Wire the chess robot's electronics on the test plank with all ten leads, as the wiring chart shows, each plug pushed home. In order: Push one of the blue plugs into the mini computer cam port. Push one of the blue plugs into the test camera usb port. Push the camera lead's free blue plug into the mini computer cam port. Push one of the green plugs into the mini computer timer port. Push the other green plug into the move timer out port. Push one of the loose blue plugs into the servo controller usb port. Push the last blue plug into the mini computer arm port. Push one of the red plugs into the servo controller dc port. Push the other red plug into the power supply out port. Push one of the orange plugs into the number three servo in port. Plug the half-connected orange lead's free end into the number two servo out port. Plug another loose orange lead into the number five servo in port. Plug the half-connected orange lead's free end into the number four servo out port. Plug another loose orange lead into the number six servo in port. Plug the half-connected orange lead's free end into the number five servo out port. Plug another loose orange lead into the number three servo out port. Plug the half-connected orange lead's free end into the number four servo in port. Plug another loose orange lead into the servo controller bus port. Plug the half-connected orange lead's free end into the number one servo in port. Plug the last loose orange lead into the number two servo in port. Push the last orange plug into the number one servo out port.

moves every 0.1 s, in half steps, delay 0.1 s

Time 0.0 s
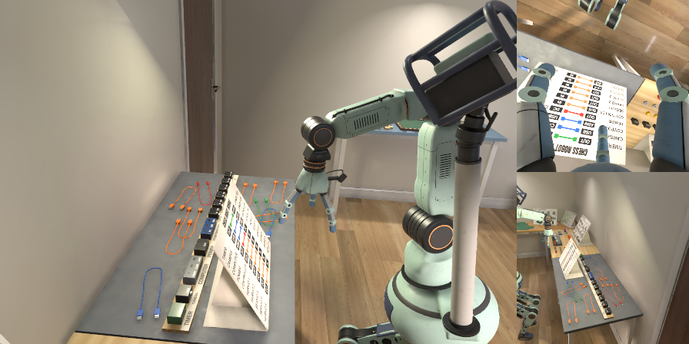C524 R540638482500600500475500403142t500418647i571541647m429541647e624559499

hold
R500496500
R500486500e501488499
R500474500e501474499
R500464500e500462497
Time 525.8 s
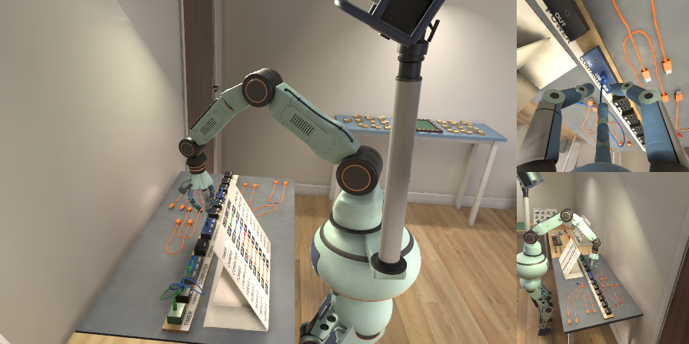C524 R455675562515599503457503590030t500477647i520511647m480512647e505558531

R500500500
hold
hold
hold
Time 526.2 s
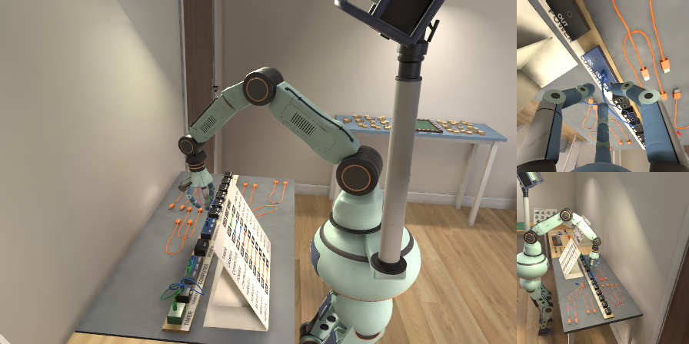C524 R455675562515599503457504590030t500477647i520511647m480512647e505558531

hold
hold
hold
hold
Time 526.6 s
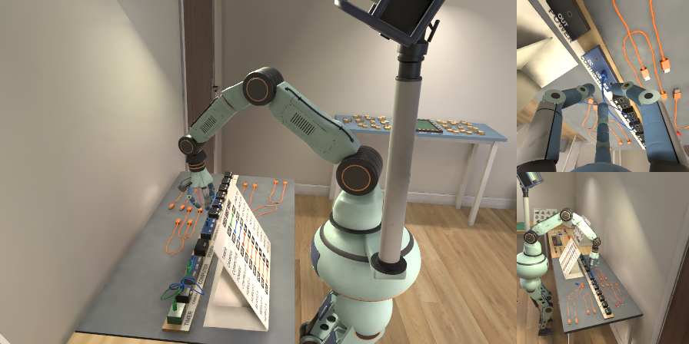C524 R455675562515599503457504590030t500477647i520511647m480512647e505558531

hold
hold
hold
hold
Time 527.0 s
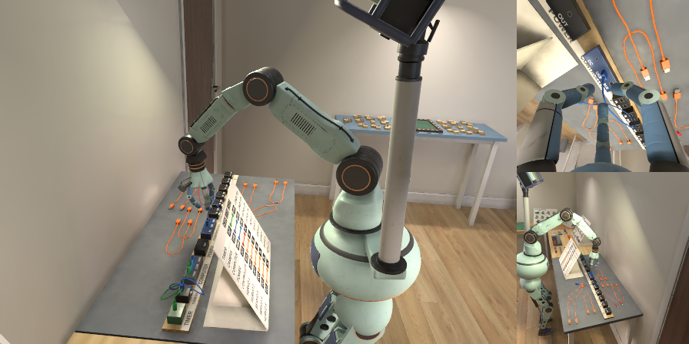C524 R455675562515599503457504590030t500477647i520511647m480512647e505558531

hold
R508480506496490499500t500501500i499500500
R518462516491476496500i498500500m501499500
R531468528484460493500
R539488534477448491500
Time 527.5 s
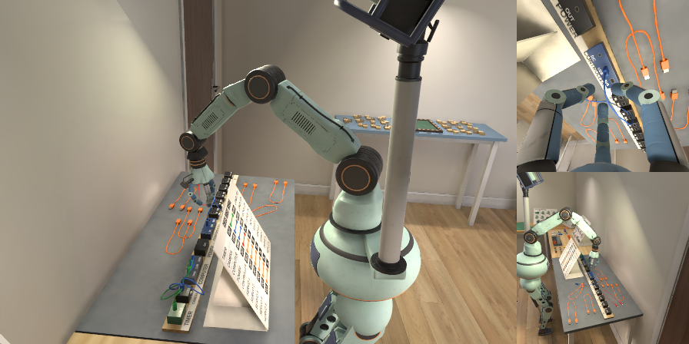C524 R458670565517599501446508584028t500478647i519511647m480511647e508555533

R542498537475442489500
R539500534473442492500
R535500529472442494500
R533504525472442494500
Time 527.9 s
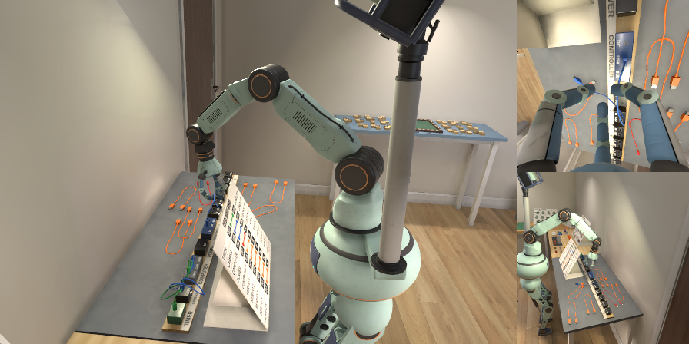C524 R467669572524597491418526551027t500478647i518511647m481511647e510558540

R535508525470442495500
R534510523469444497500
R535514518467444500500
R532516515465444500500
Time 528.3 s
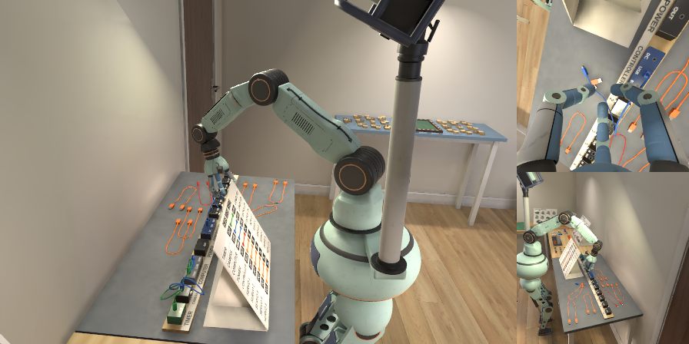C524 R475671577533593481406534505027t500478647i518511647m481511647e510563547

R532518513464446502500
R532522513462446503500
R532524513462448505500
R533526511461448507500
